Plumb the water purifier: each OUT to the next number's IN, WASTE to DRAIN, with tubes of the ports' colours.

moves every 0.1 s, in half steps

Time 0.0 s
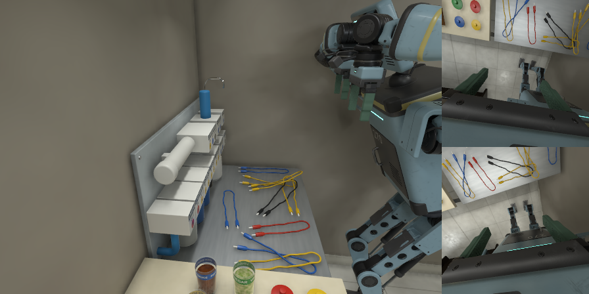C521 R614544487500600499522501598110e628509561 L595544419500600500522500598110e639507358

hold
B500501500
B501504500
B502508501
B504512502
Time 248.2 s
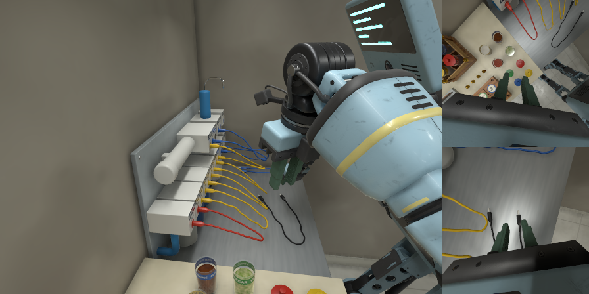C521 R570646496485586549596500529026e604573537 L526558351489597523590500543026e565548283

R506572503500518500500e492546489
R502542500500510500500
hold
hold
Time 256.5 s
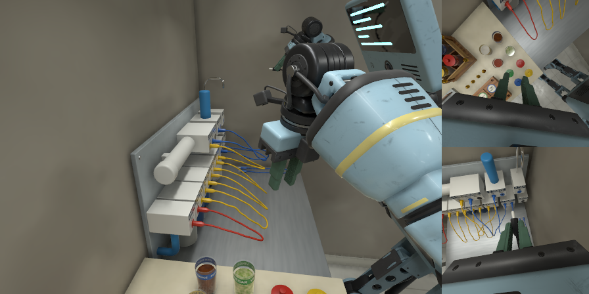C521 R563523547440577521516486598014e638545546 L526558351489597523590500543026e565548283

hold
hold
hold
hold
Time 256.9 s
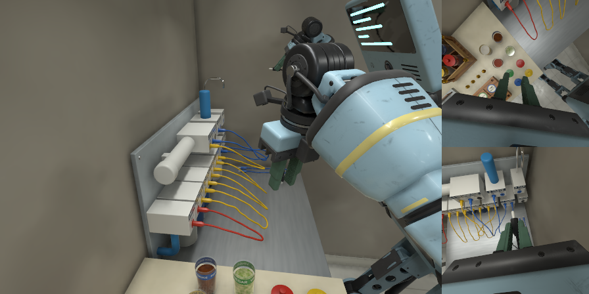C521 R563523547440577521516486598014e638545546 L526558351489597523590500543026e565548283

hold
hold
hold
hold
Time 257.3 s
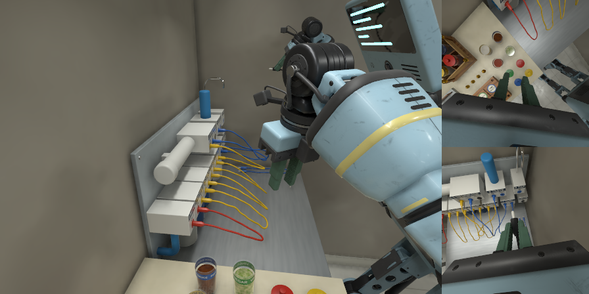C521 R563523547440577521516486598014e638545546 L526558351489597523590500543026e565548283

hold
hold
hold
hold
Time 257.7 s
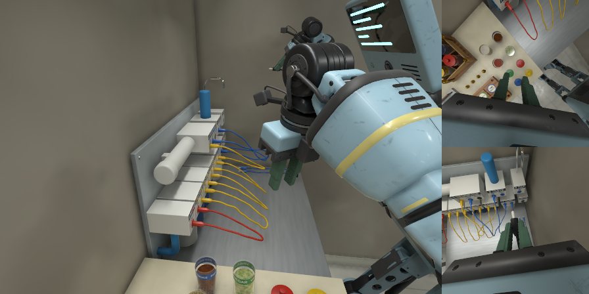C521 R563523547440577521516486598014e638545546 L526558351489597523590500543026e565548283

hold
hold
hold
hold
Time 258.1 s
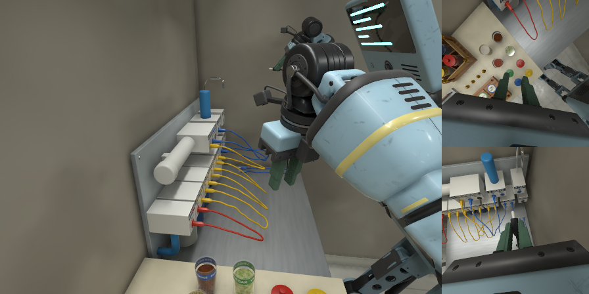C521 R563523547440577521516486598014e638545546 L526558351489597523590500543026e565548283

hold
hold
hold
hold
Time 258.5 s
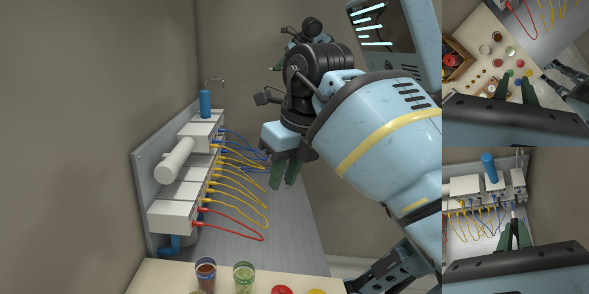C521 R563523547440577521516486598014e638545546 L526558351489597523590500543026e565548283

hold
hold
hold
hold
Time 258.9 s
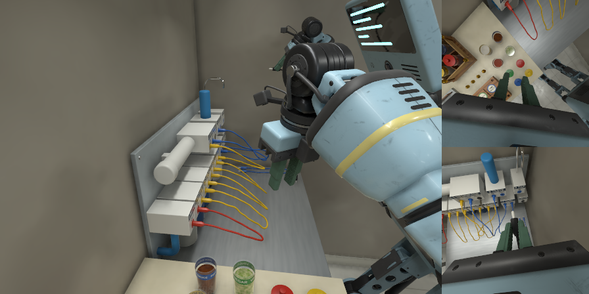C521 R563523547440577521516486598014e638545546 L526558351489597523590500543026e565548283

hold
hold
hold
hold
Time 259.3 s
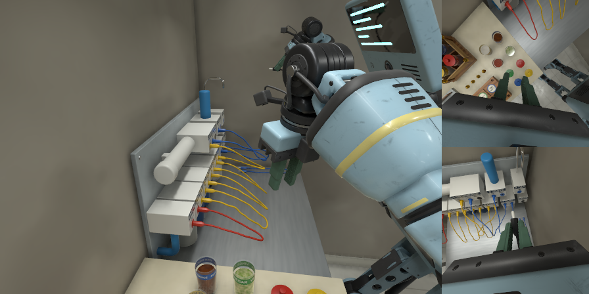C521 R563523547440577521516486598014e638545546 L526558351489597523590500543026e565548283

hold
hold
hold
hold
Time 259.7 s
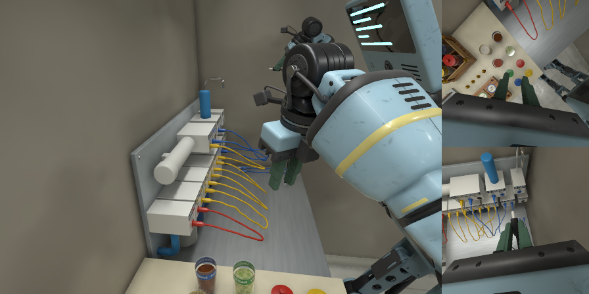C521 R563523547440577521516486598014e638545546 L526558351489597523590500543026e565548283

hold
hold
hold
hold
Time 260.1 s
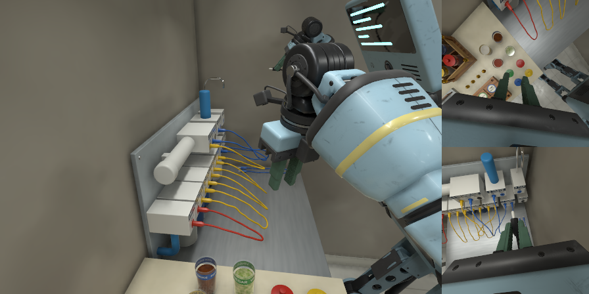C521 R563523547440577521516486598014e638545546 L526558351489597523590500543026e565548283

hold
hold
hold
hold
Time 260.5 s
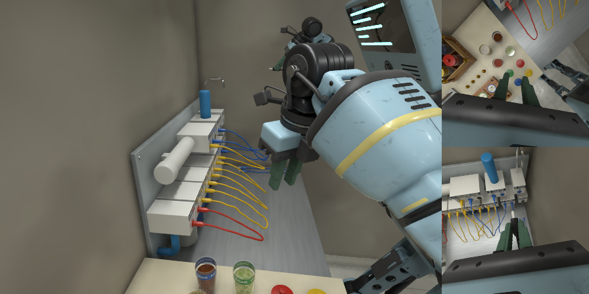C521 R563523547440577521516486598014e638545546 L526558351489597523590500543026e565548283

hold
hold
hold
hold
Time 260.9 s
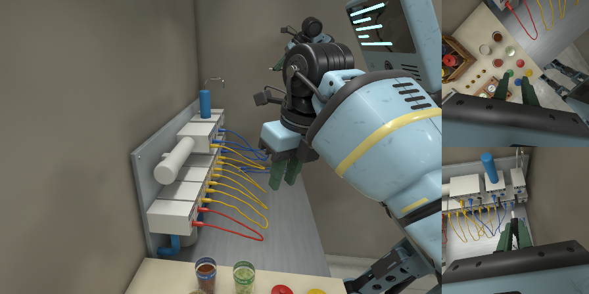C521 R563523547440577521516486598014e638545546 L526558351489597523590500543026e565548283

hold
R500510500
R500522500
R500536498498500498500
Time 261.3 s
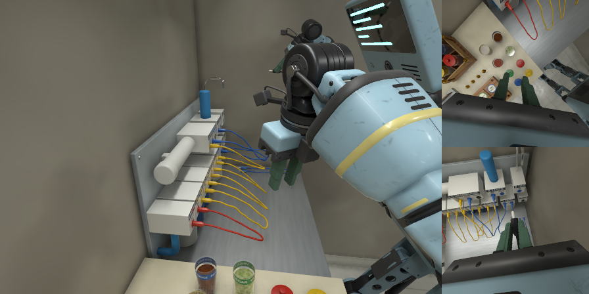C521 R563526547440577521516486598014e639547546 L526558351489597523590500543026e565548283

R498546498499500496500
R498558500499500496500
R494570499499500496500
R492578503501500496500
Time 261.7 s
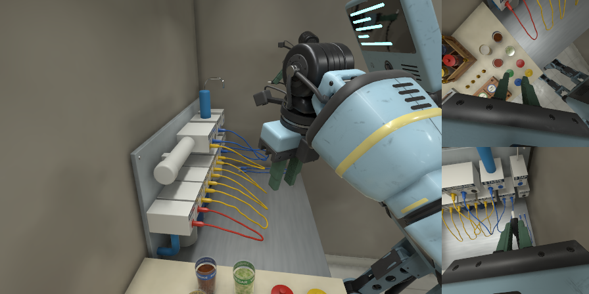C521 R562540546442579521516486598014e644552547 L526558351489597523590500543026e565548283

R487584508501500494500
R479584517503500494500
R474584527505500495500
R469584534507500493500
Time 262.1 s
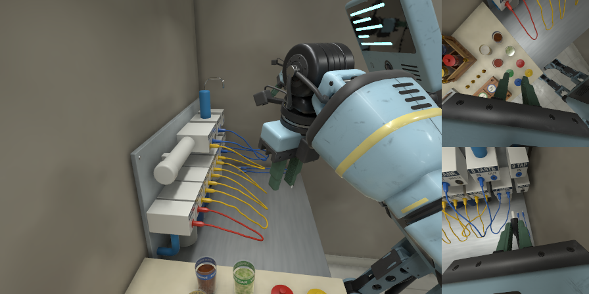C521 R557558551446581523515483597014e649558548 L526558351489597523590500543026e565548283

R466582538509502493500
R464580539509502495500
R464578537509500495500
R462578539508500497500
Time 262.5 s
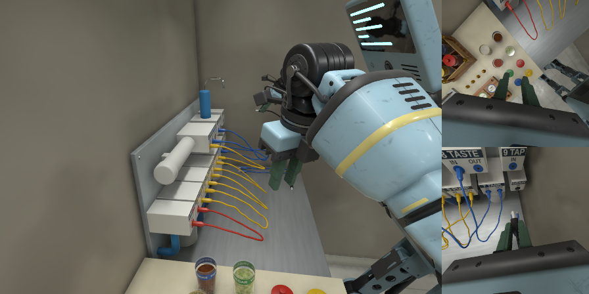C521 R549576560450581529515475596014e649560548 L526558351489597523590500543026e565548283

R458578538508500497500
R458578538508500497500
R456576538510500499500
R456576538510500499500
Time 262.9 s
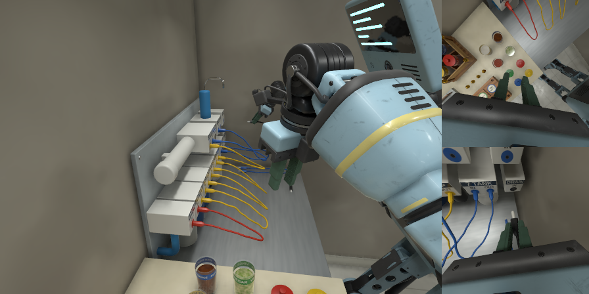C521 R540593568451580535515469594014e644562548 L526558351489597523590500543026e565548283

R456576538508500499500e465500501
R456576538508500499500e462498498
R456572538508500499500e456504496
R454574536508500499500e446508494
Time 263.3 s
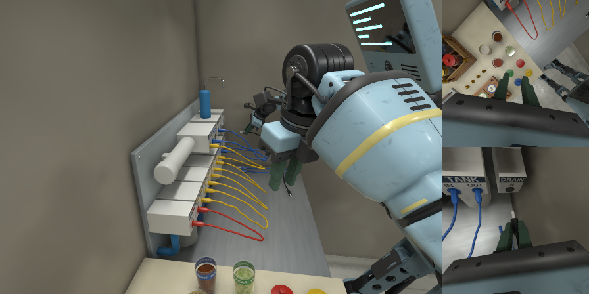C521 R530610577452578539514463592014e635562547 L526558351489597523590500543026e565548283

R450570535508500501500
R445562530506500501500
R440550524
R447534515502500500500
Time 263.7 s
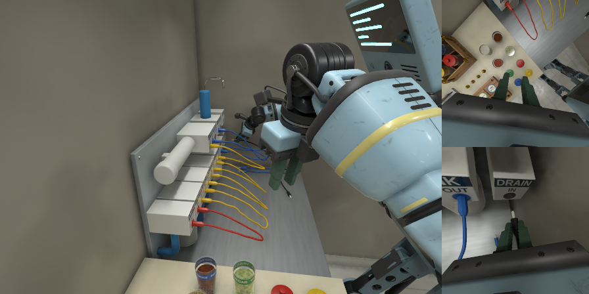C521 R518623583452577542514460590014e621565544 L526558351489597523590500543026e565548284

R462520509
R481508503
R494500499
hold
hold
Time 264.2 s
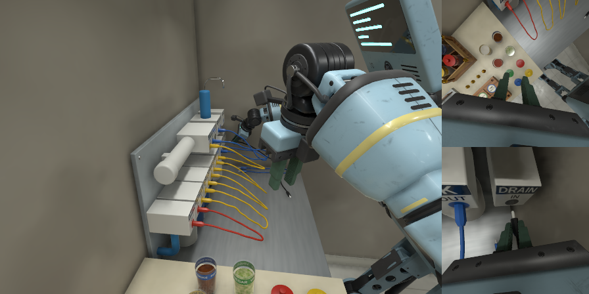C521 R515625583452577542514459590014e615567542 L526558351489597523590500543026e565548284

hold
hold
R489498504
R479498507
R473498504
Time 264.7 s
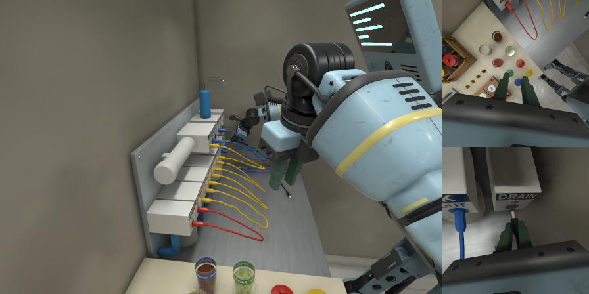C521 R512624584452577542514460590014e612567541 L526558351489597523590500543026e565548284

R475500504
R471500506
R469500506
R463500507
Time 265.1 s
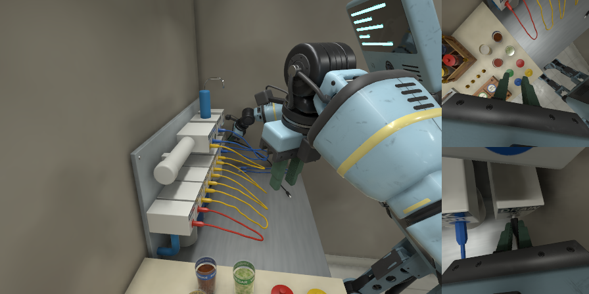C521 R508624585453577542514460590014e606568538 L527558350489597524590500543026e565548284

R461500506
R462502509
R473500506
R487502504
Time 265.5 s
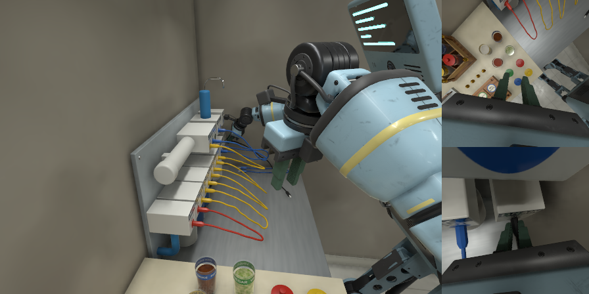C521 R507624585454578542514460591014e602569536 L527557350489597524590500543026e565548284

R502502502e522490513
R504500501
hold
hold
hold
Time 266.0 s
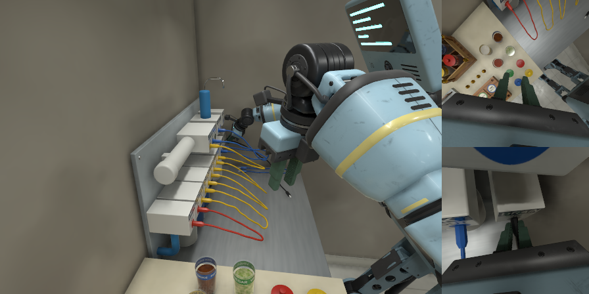C521 R507624585452577542515459590014e605567538 L526558351489597523590500543026e565548283

R500500498500500500512
hold
hold
hold
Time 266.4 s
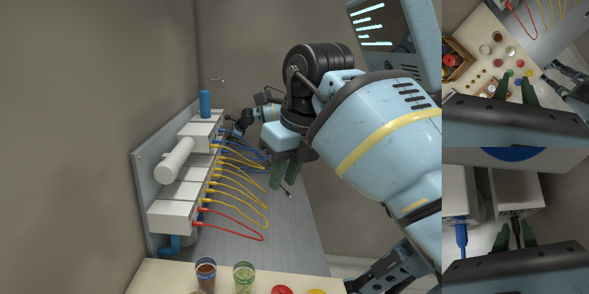C521 R507624585452577542515459590026e605567538 L526558351489597523590500543026e565548283

R502496500
R509482491
R525468481500498502500
R554460474496486501500
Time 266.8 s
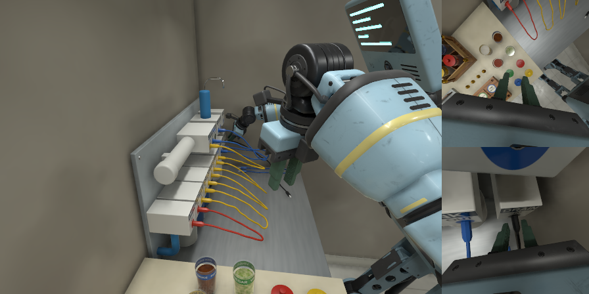C521 R509621583451577542514459590026e610565540 L526558351489597523590500543026e565548283

R580460465492472499500
R598474454490458499500
R602488438488448498500
R595496417486444496500
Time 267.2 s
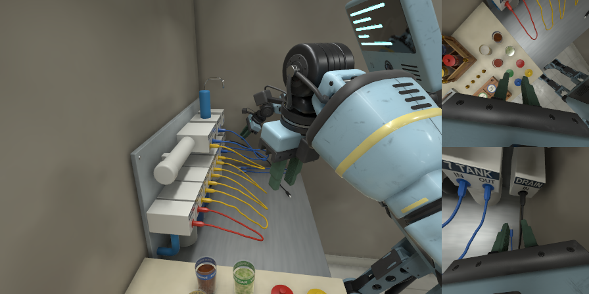C521 R529615573443579522488465593026e636564547 L526558351489597524590500543026e565548283

R586500395486444496500
R583502387487442494500
R583502387487442492500
R583502387487442492500e562506491
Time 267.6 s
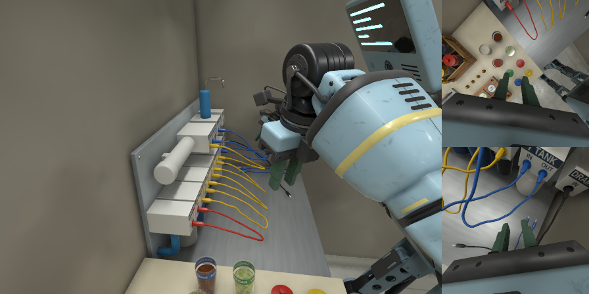C521 R547614550443582491450474582026e655564547 L526558351489597524590500543026e565548283

R585502387489442490500e554508492
R585504391489442490500e544506492
R580508396490442488500e531502494
R572530411492442489500e510502499
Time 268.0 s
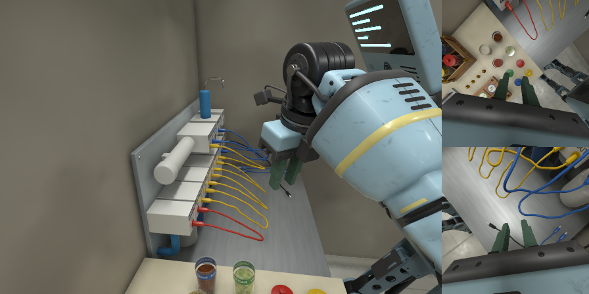C521 R565616527458584465419483555026e665565545 L526558351489597524590500543026e565549284

R559552430494442487500e490502503
R543580454494442487500
R528600474496444487500
R518616488498444488500
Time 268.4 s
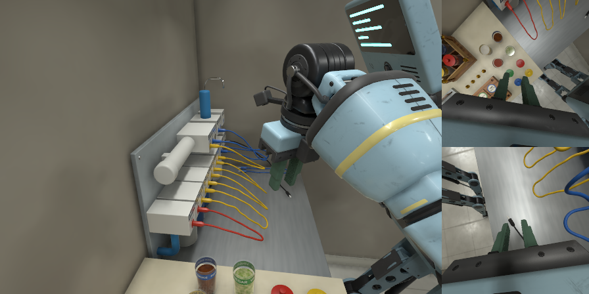C521 R575632516485585450402492517026e658566547 L526558351489597523590500543026e565549284

R512618498500448488500
R510596499501458490500e415510504
R508564501501472494500e437506499
R502530502502486498500e472506498
